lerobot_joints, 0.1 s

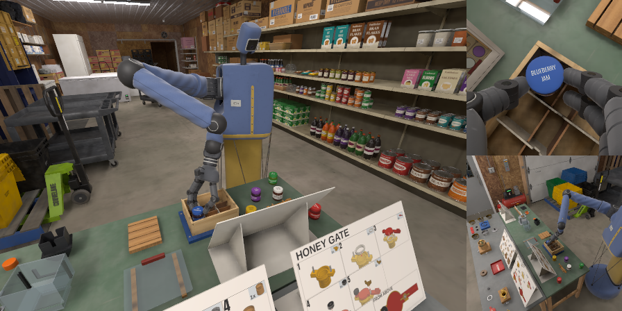R joints 109 30 -123 112 -70 -26 -66, 828 -199 903, 50 -21 -84, -52 -85 -10, 40, tips 0 -29 176, 15 31 179, -15 36 178. Torso joints 657. Base. Camera 1524 -39 1485, -90 -3 -44, -2 100 -2
{"j1.pos": 109.1, "j2.pos": 30.0, "j3.pos": -122.6, "j4.pos": 112.5, "j5.pos": -70.2, "j6.pos": -25.8, "j7.pos": -66.4, "grip.pos": 26, "thumb_x.pos": 0.0, "thumb_y.pos": -29.4, "thumb_z.pos": 176.0, "index_x.pos": 15.2, "index_y.pos": 30.9, "index_z.pos": 179.5, "middle_x.pos": -15.2, "middle_y.pos": 36.0, "middle_z.pos": 178.4, "t1.pos": 657.4, "forward.pos": 0.0, "left.pos": 0.0, "turn_left.pos": 0.0}

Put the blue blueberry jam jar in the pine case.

{"j1.pos": 108.9, "j2.pos": 29.7, "j3.pos": -123.6, "j4.pos": 112.5, "j5.pos": -69.3, "j6.pos": -26.5, "j7.pos": -66.2, "grip.pos": 17, "thumb_x.pos": 0.0, "thumb_y.pos": -17.8, "thumb_z.pos": 172.3, "index_x.pos": 15.2, "index_y.pos": 14.0, "index_z.pos": 175.5, "middle_x.pos": -15.2, "middle_y.pos": 36.0, "middle_z.pos": 178.5, "t1.pos": 656.6, "forward.pos": 0.0, "left.pos": 0.0, "turn_left.pos": 0.0}
